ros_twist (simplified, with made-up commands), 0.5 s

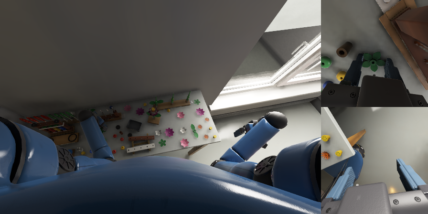R 328 -479 137, 0 0 -100, 0 -100 0, 94. L 357 424 13, 0 0 -100, 83 -56 0, 49. Base. Head 3 62. Camera 95 3 869, 47 2 -88, 5 -100 0

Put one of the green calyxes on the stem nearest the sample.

right_twist: {linear: {x: 0.000, y: 0.000, z: 0.000}, angular: {x: 0.00, y: 0.00, z: 0.00}}
right_gripper: {position: 0.094}
left_twist: {linear: {x: 0.002, y: -0.029, z: 0.076}, angular: {x: -0.02, y: 0.01, z: -0.10}}
left_gripper: {position: 0.045}
cmd_vel: {linear: {x: 0.000, y: 0.000}, angular: {z: 0.000}}
head: {pan: 0.00, tilt: 0.00}
